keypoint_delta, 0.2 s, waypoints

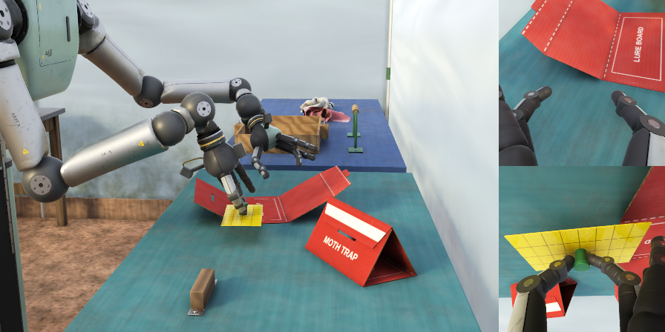R -24 429 1371, 39 92 -2, 3 0 100, 15, tips 0 -18 144, 23 92 138, 0 15 146, -23 92 138. L 83 433 1725, 38 62 -68, -92 24 -30, 82, tips 0 51 145, 23 -103 129, 0 -49 147, -23 -103 129. Base. Camera 1319, 0 24 97, 100 2 0

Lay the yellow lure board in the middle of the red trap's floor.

R513500558500500519498500490t500502499i500500500m500496498r500500500 L500500500504499501496501498t500500500i500500500m500500500r500500500 B500500500
